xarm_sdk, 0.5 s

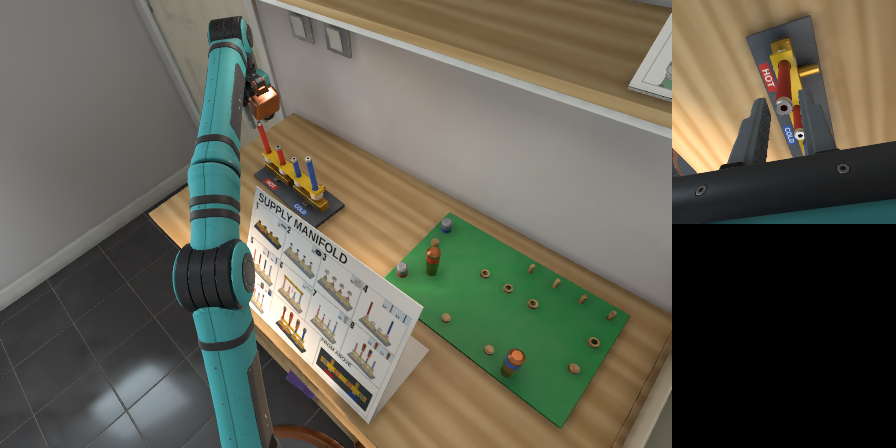R 610 682 203, -1 -1 -100, 100 -4 -1, 27. Base. Camera 269 -177 833, 32 54 -78, 76 -64 -13
arm.set_servo_cartesian([610.1, 682.5, 203.0, -179.5, 0.6, 87.7])
arm.set_gripper_position(206)
base.move(0.0, 0.0, 0.0)

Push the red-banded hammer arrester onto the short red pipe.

arm.set_servo_cartesian([612.5, 670.4, 220.9, -179.9, 0.2, 87.7])
arm.set_gripper_position(321)
